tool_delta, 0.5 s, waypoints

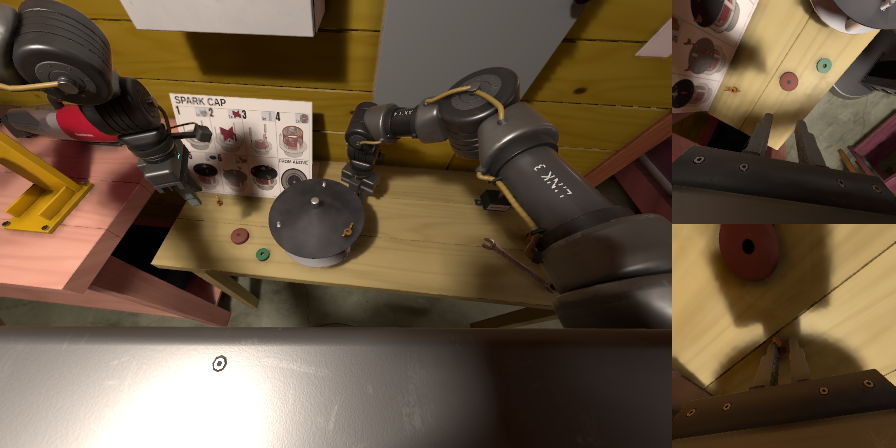R 74 605 480, 0 100 0, 85 0 -53, 16. L -328 407 333, 0 100 0, 27 0 -96, 32. Base. Camera 619, 0 85 53, 100 0 0

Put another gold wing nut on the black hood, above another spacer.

R493521437500502509484 B500500500
